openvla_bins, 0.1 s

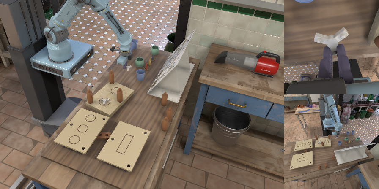R -104 -180 1577, -3 73 68, -34 63 -70, 9. Base. Camera 1049, 4 -73 -68

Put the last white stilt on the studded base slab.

121 141 117 128 132 132 23 128 128 128
